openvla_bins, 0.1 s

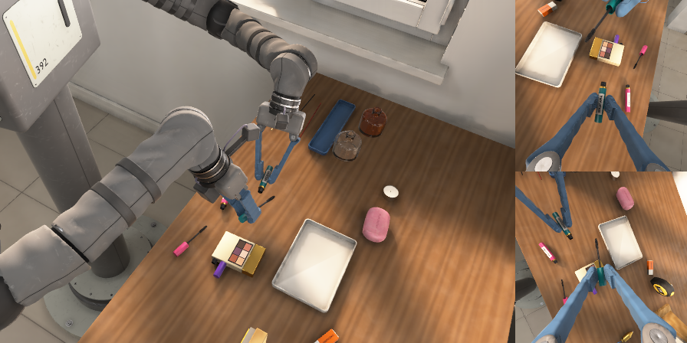R -19 77 870, 36 53 77, 72 36 -59, 13. L 20 9 1021, -22 90 37, -95 -29 14, 13. Camera 1700, 6 -61 -79

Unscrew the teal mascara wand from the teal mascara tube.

139 135 131 135 135 138 17 130 135 136 131 128 125 0
